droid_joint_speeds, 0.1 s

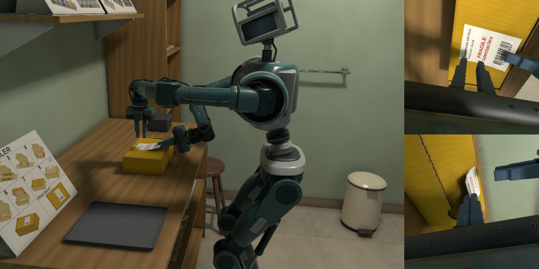R joints 69 12 -114 113 -7 -103 22, 450 -1 94, 95 0 -32, 32 0 95, 0. L joints 93 9 -99 69 95 -83 -31, 532 16 138, 0 0 -100, -100 0 0, 18. Torso joints 395. Base. Camera 111 1383 649, 11 -94 -34, -99 -12 2

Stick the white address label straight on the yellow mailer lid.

[0.00, 0.00, 0.00, 0.00, 0.00, 0.00, 0.00, 1.00, -0.13, -0.15, -0.14, -0.13, -0.06, 0.19, 0.03, 0.83, -0.002, 0.000, 0.000, 0.00]
